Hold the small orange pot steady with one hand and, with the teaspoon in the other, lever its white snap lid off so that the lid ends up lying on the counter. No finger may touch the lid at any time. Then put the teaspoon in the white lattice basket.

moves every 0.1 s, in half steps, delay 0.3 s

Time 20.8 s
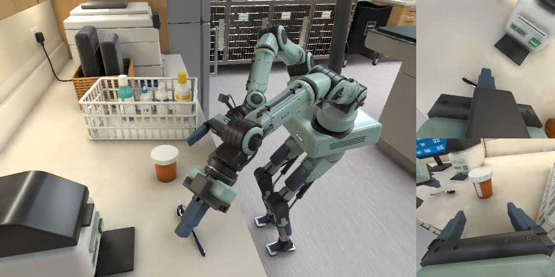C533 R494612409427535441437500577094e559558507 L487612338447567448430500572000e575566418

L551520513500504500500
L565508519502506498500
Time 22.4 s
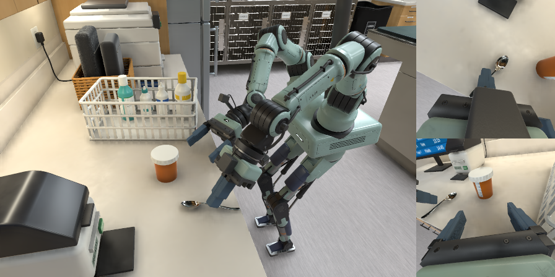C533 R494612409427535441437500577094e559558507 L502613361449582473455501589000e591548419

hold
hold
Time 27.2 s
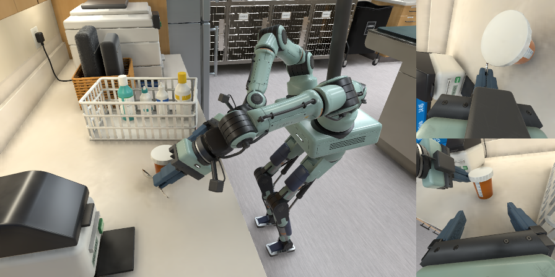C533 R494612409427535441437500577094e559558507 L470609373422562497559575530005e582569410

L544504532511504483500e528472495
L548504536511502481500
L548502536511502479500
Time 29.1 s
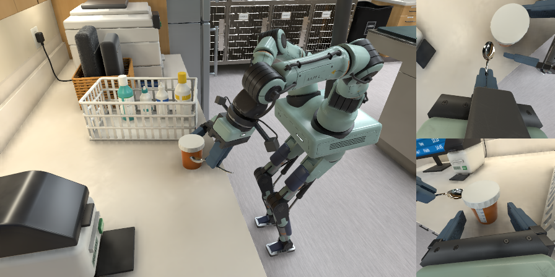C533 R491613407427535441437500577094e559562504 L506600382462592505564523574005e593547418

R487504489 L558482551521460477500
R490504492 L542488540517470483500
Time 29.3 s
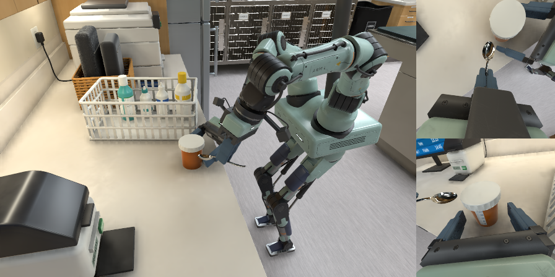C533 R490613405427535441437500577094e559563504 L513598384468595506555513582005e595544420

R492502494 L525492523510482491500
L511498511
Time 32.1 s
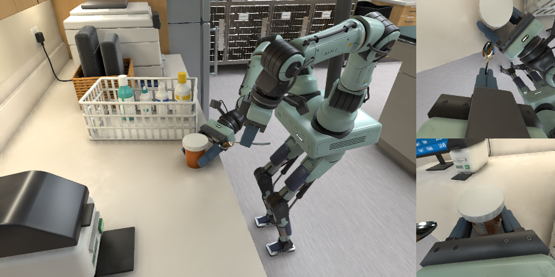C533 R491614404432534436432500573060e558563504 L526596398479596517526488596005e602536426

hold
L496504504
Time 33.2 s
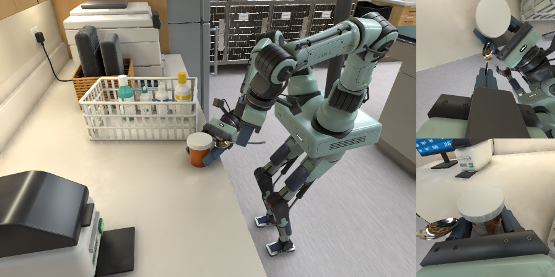C533 R492614404433534434430500572060e557562506 L522599401479596518525487596005e600537426

L494510500507498520500
L498512498507498526500
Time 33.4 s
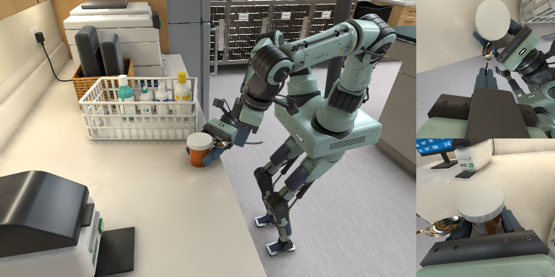C533 R492614404433535434430500572060e557562506 L521599401479596519525487596005e599537425

L500512498507500528500
L502512500508500530500
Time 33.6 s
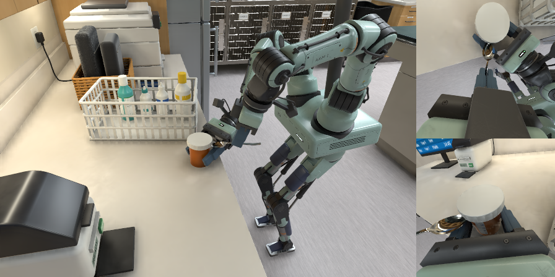C533 R492614404433535434430500572060e557562506 L520600401474594521525486596005e601537425

L500512502508500530500
L500514502508500530500
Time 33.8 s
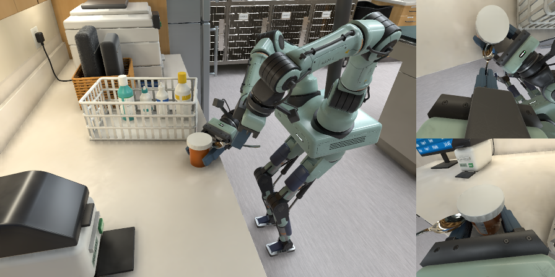C533 R492614404433534434430500572060e557562506 L520601401466591522526486596005e603535426

L500516500508500530500
L498514500509500528500
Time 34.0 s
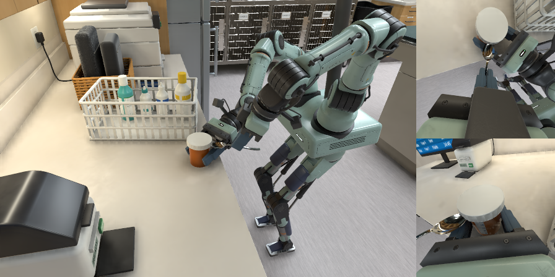C533 R492614405433534435430500572060e557562506 L520602401458587525527486595005e606534426

L498510500
L498506500503500510500
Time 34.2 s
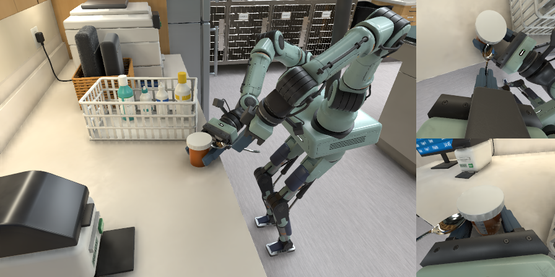C533 R492614405433534434430500572060e557562506 L520603401449581527529486595005e608533427

hold
hold
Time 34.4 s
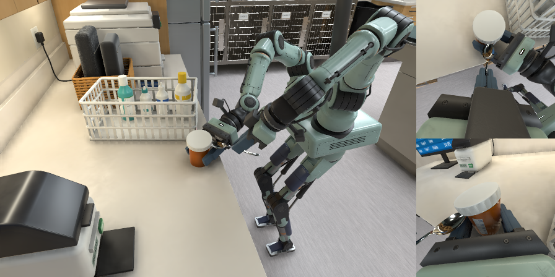C533 R492614405433534435430500572060e557562506 L520604401445578529529486595005e609533426

hold
hold
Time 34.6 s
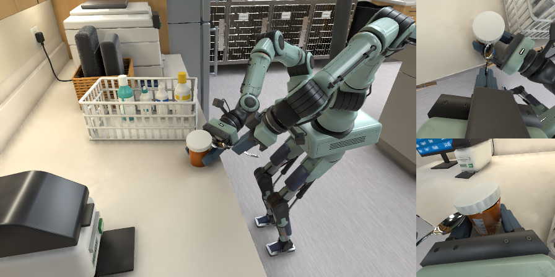C533 R492614405433534435430500572060e557562506 L520604401443577529529486595005e610533426

L510496495496500492500
L517492487495500484500
L516488469495500480500
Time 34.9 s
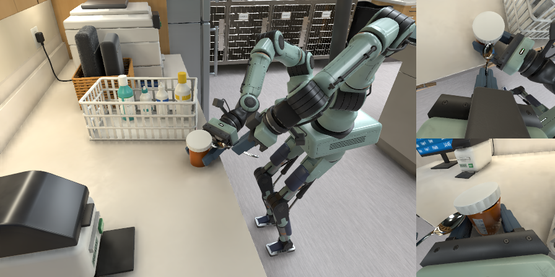C533 R492614405433534435430500572060e557562506 L520604401443577529529486595005e610533426

L504486450495500482500
L485488441497500486500e476540457
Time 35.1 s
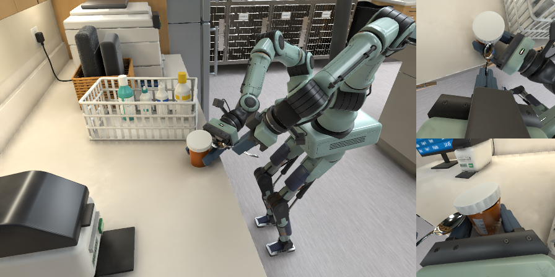C533 R492614404433534434430500572060e557562506 L521604400446579528529486595005e609533427

L467490442497498490500e466550452
L448494459
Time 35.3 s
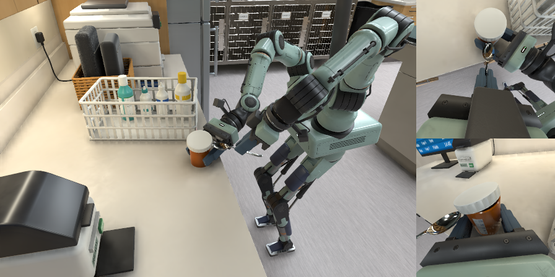C533 R492614404433534434430500572060e557562506 L522603397451583527528486595005e608534425

L435498477498496498500
L432498491500496500500
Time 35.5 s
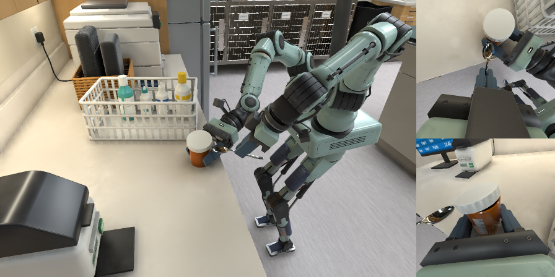C533 R492614404433534434430500572060e557562506 L519602391454585526528486595005e606538421

L436500497500494500500
L452500498
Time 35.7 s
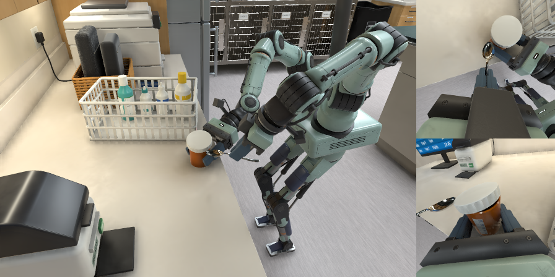C533 R492614404433534434430500572060e557562506 L515601389454585526527486595005e602542418

L468500500
hold
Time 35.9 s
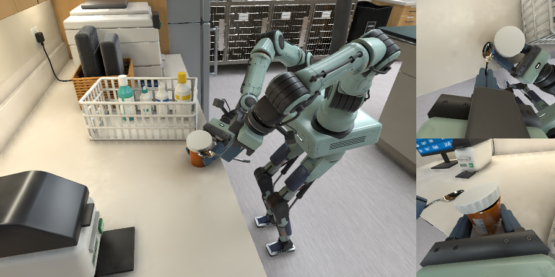C533 R492614404433534434430500572060e557562506 L509601389454585525526486596005e598546417

L494500500
hold
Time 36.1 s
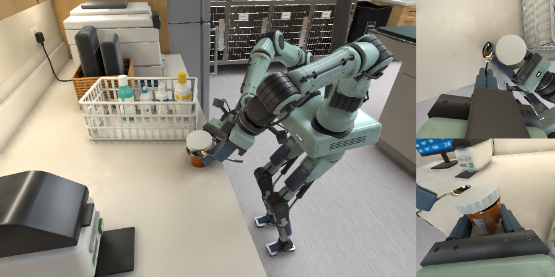C533 R492614404433534434430500572060e557562506 L506601389454585524525486596005e595548416

hold
hold
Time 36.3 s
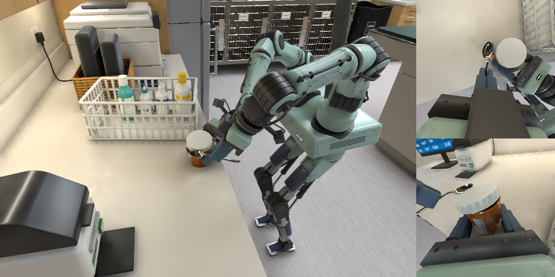C533 R492614404433534434430500572060e557562506 L505601389454585524524486596005e595548416

L500500504
L501500510
L501500512
L501500512
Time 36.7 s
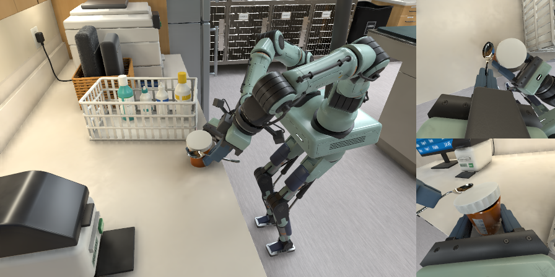C533 R492614404433534434430500572060e557562506 L505601389454585524524486596005e595548416

L502498508
L502500506
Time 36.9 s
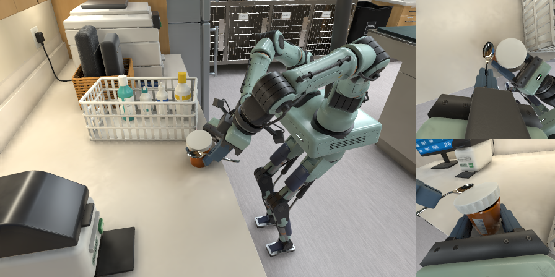C533 R492614404433534434430500572060e557562506 L505601390454585524524486596005e595547417

L502500504
hold
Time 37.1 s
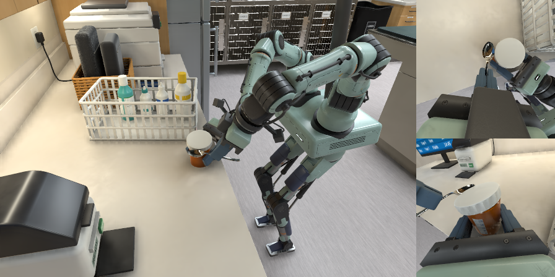C533 R492614404433534434430500572060e557562506 L506601391454585524524486596005e596547417

hold
hold
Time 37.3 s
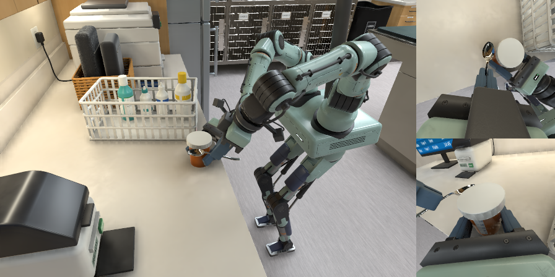C533 R492614404433534434430500572060e557562506 L506601391454585524524486596005e596546417

L512498491496504500500
L529498483492506498500
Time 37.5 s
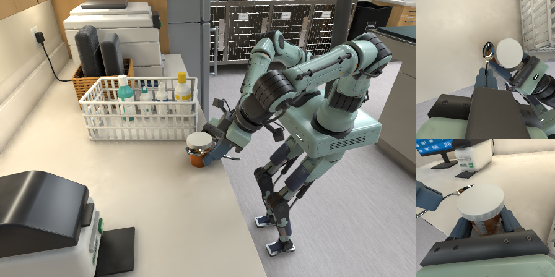C533 R492614404433534434430500572060e557562506 L506601391454585524524486596005e596546417

L549494482490512494500
L565490491491514486500
L568488507491518478500
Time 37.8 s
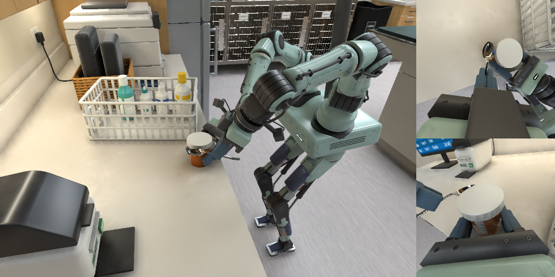C533 R492614404433534434430500572060e557562506 L507601391454586524525487596005e597546417

L563486521489518471500
L542488532489516471500
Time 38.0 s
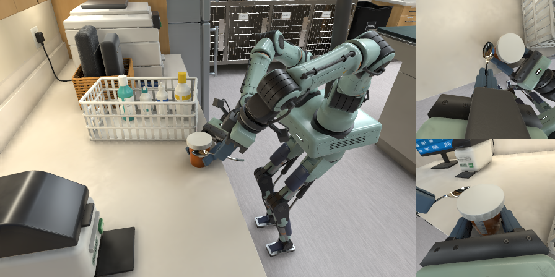C533 R492614404433534434430500572060e557562506 L511601389456587523528489595005e599544418

L522490533489514473500
L509494526493510482500
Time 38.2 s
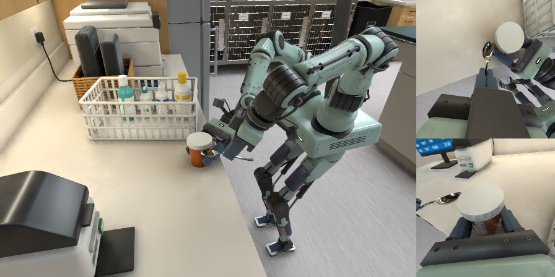C533 R492614404433534434430500572060e557562506 L517600390463590522532490594005e600542420

L503496516497506488500
L502500508
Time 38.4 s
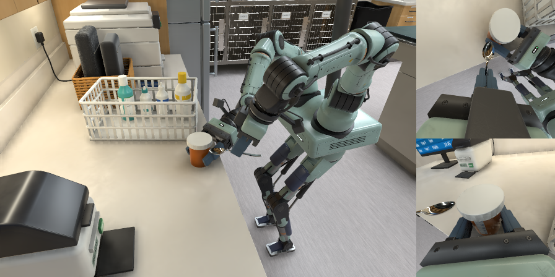C533 R492614404433534434430500572060e557562506 L520599393472594521536490593005e599540422

hold
hold
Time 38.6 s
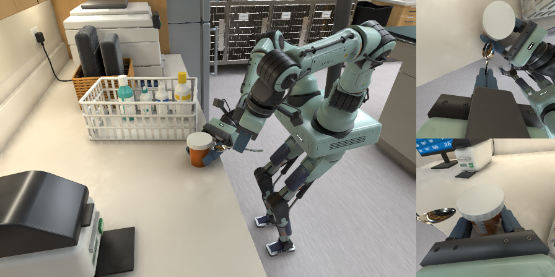C533 R492614404433534434430500572060e557562506 L521598395478595520538490592006e598540422

hold
hold
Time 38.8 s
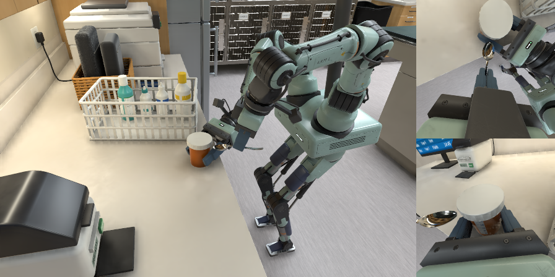C533 R492614404433534434430500572060e557562506 L521598395479596520538489592006e597540422

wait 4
R500498500502500506500 L498504500498504506500
R502496498505500510500 L496508500495506512500
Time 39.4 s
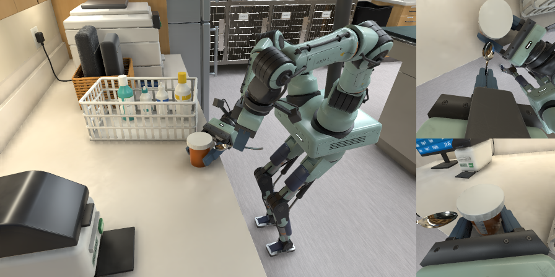C533 R492614404433534434430500572060e557562506 L521598396479596520538489592006e597540422

R504494498507500514500 L496512500499506516500
R506492498507500516500 L498512500505504520500
R504494498505500514500 L502514500513502529500
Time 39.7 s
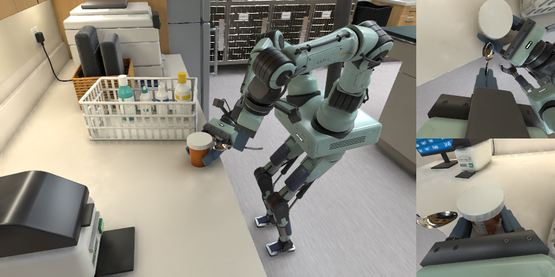C533 R492614404432533435430498572060e558562505 L520599396477595519540491591006e598540423

R504496498505500512500 L506514498516500535500
R502498498504500508500 L506514496518500539500
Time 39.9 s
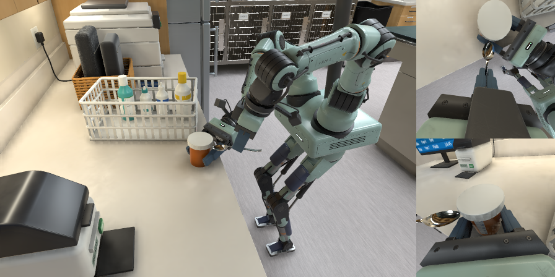C533 R492613404431532435430494572060e558562505 L520600396474595520542493591006e600539423

L504510496516498537500
L502502498
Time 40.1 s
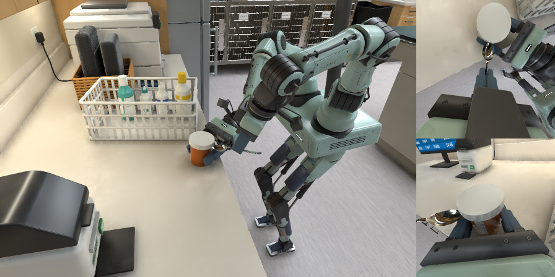C533 R493613404430530436431490571060e559562504 L520601396467591523543493590006e603538423

L500492500504500508500
L498480502495500488500
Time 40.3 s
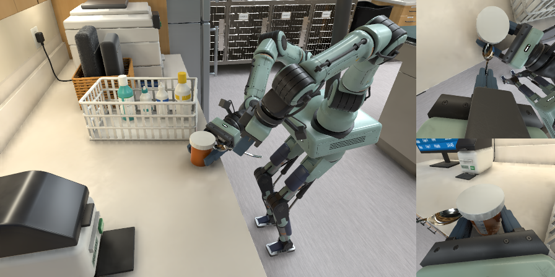C533 R493612404429529436431488571060e559562504 L521602395457586528543493590006e607537422

L496472502489500473500
L494476502489500475500
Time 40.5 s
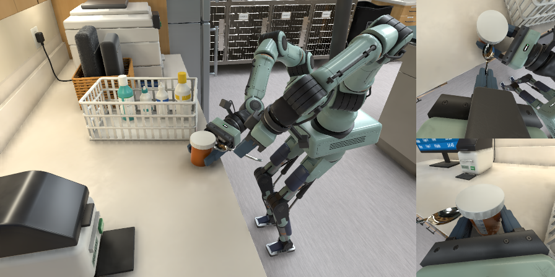C533 R493612404429529436431487571060e559562504 L521602395451582530543493590006e608537422

hold
hold
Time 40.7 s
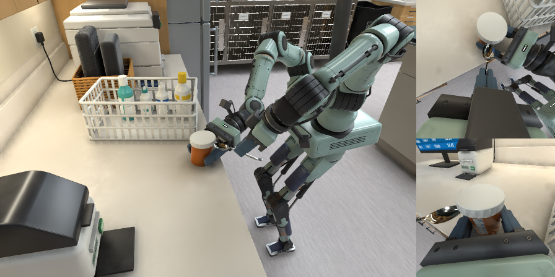C533 R493612404429529436431487571060e559562504 L521601395454584529543493590006e606537423

hold
hold
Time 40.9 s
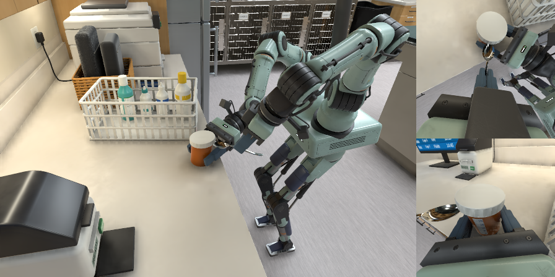C533 R493612404429529437431488572060e559562504 L521598395461588526543493590006e604537423

L502500500500500504500
L504502496500500508500
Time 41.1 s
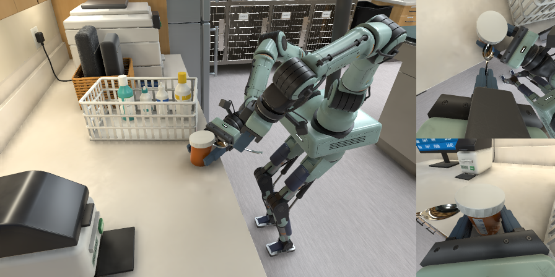C533 R493612404429529436431488572060e559562504 L521598395462589525543493590006e604537423

L504500496500500510500
L504498498
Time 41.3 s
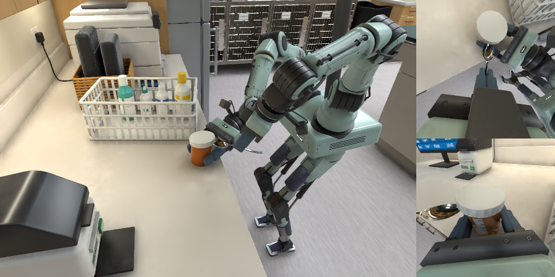C533 R493612404429529436431488572060e559562504 L521598395462589525543493590006e604537423

L500494500498502500500
L496488502497502490500
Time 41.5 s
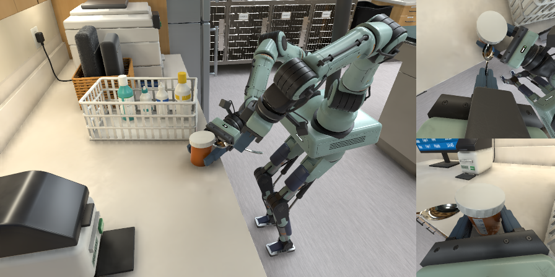C533 R493612404429529436431487571060e559562504 L521598395460588525543494590006e605536424

L490484503493500482500
L486480505489500475500
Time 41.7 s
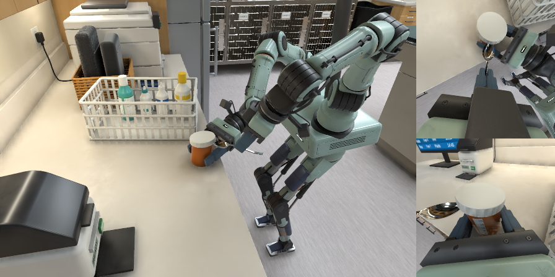C533 R493612404429529436431487571060e559562504 L521598395458587525543495590006e606536424

L488486505491500480500
L494490504
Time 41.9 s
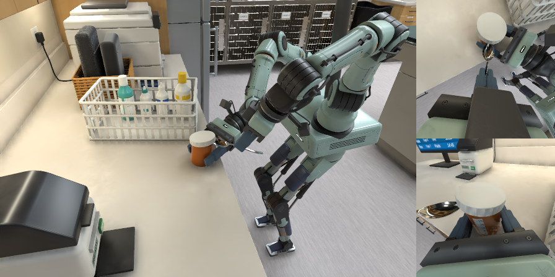C533 R493612404429529436431487571060e559562504 L521597395461589524544495590006e604537424

hold
hold
